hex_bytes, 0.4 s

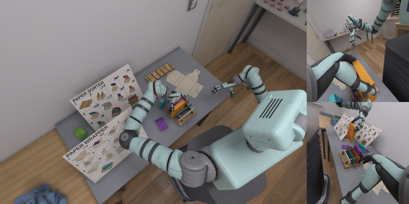R 447 915 514, -8 92 -39, -98 0 21, 81, tips 12 -22 97, 18 100 97, 4 101 99. L 155 863 420, 30 86 -42, -81 0 -59, 81, tips 19 10 103, 17 -84 104, 3 -83 105. Base. Camera 1107, 1 89 45, 100 -1 0

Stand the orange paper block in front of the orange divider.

8048028008008008000008008008008008008008008008008008058008008008002CD80080080080080080080080080097F42D8E5
